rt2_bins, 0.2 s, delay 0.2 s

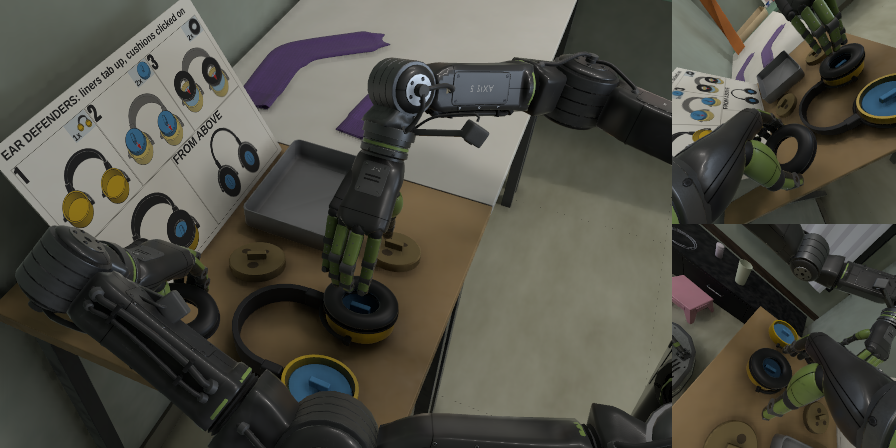R 452 126 105, -1 2 -100, -26 96 3, 92, tips 15 -7 125, 21 98 127, 4 102 125, -12 102 122, -28 101 104. L 588 346 97, 1 -1 -100, -25 97 -1, 76, tips 16 -4 125, 21 -95 126, 4 -95 125, -13 -91 122, -28 -91 109. Camera 135 601 760, 43 -54 -72, -78 -63 1

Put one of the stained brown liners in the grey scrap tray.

0 136 100 126 132 130 129 8 128 128 128 128 128 128 128 128 128 128 128 128 128 128 128 92 116 135 129 127 128 93 128 128 128 128 128 128 128 128 128 128 128 128 128 128 128
